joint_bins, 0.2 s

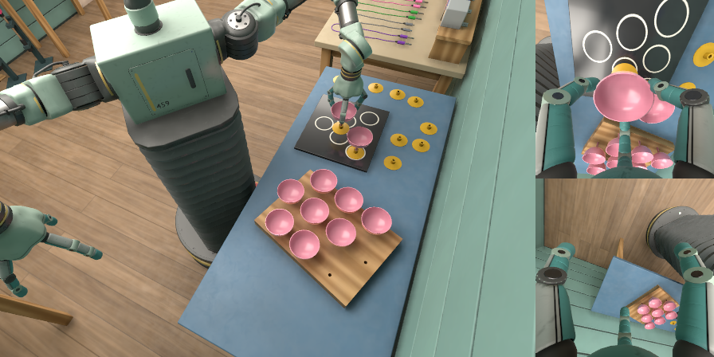R joints 122 58 -102 105 -114 125 59, 438 -329 385, 0 0 -100, -57 82 0, 142, tips 0 -82 147, 71 41 147, -71 41 147. L joints 73 115 -95 133 -123 84 77, 175 505 153, 0 0 -100, 14 99 0, 75, tips 0 44 146, 40 -23 146, -40 -23 146. Torso joints 388. Base. Camera 808 15 952, -52 15 -84, 39 92 -8

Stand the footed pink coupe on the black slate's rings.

128 128 128 128 128 128 128 255 128 128 128 128 128 128 128 128 128 128 127 128 128 128 128 129 108 128 128 128 128 128 128 128 128 128 128 128 128 128
